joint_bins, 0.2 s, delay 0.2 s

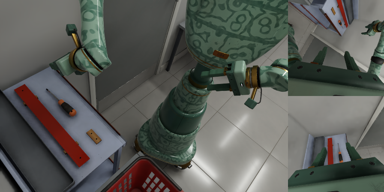R joints 82 50 -100 77 114 -145 16, 436 -509 1262, -29 -71 -64, -93 38 1, 62. L joints 46 32 -60 119 97 -69 91, 335 -36 1289, -4 -80 -60, 7 -60 79, 56. Torso joints 640. Base. Camera 870 -167 1838, -58 -7 -81, -31 94 14

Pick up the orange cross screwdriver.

130 127 126 127 127 131 126 144 131 129 125 129 128 131 128 130 113 128 128 128
